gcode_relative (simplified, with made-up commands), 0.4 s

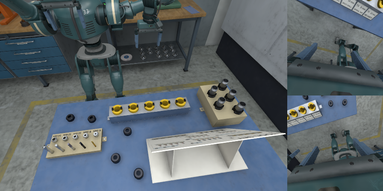R 349 47 432, 0 0 -100, 0 -100 0, 110. L 278 384 280, 2 -8 -100, 16 -98 8, 110. Base. Camera 981 311 690, -64 3 -77, 9 100 -3

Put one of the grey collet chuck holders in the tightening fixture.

T2 G91 G1 X7.2 Y-7.4 Z-35.9 A-0.4 B0.5 C-1.8 S110.0
